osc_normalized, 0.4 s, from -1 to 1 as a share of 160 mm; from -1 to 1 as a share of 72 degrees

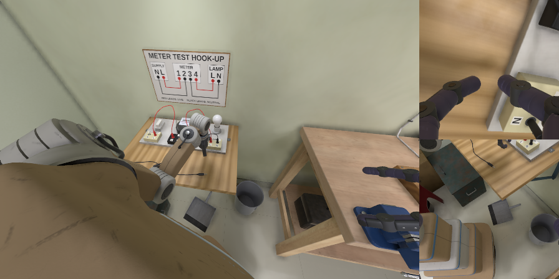R 355 -92 399, -6 73 -68, 98 -7 -16, 126, tips 0 -74 146, 0 74 147. L 418 402 68, 18 13 -98, 61 77 21, 16, tips 0 17 146, 0 -16 147. Base. Camera 77 54 648, 52 47 -71, 67 -75 0

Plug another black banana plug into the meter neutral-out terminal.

[0.000, 0.000, 0.000, 0.000, 0.000, 0.000, -1.00, 0.000, 0.000, 0.000, 0.000, 0.000, 0.000, -0.210, 0.093, 0.012, -0.084, -0.149, 0.373, 0.74, 0.000, 0.000, 0.000, 0.000, 0.000, 0.000, 0.000, 0.000, 0.000]
